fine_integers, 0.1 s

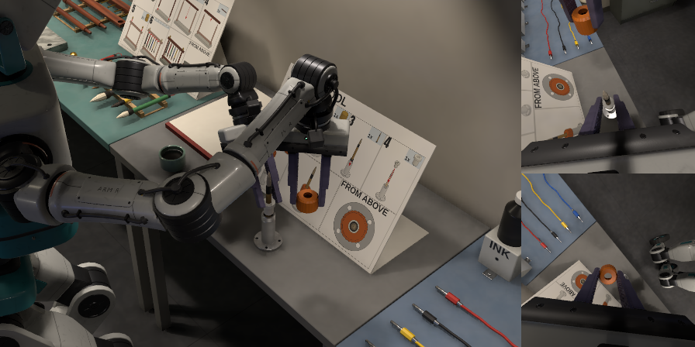R 525 -350 230, 0 -1 -100, -85 53 0, 41. L 506 -218 125, 1 -57 -82, -100 -2 0, 26. Camera 51 -1197 1075, 32 71 -63, 91 -41 0
52510,-34952,23039,15178,-27483,85,4073,50639,-21753,12475,18918,-18590,6009,2646

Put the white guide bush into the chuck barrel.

52523,-34943,23041,15179,-27482,86,3084,50638,-21752,11975,18920,-18587,6009,16
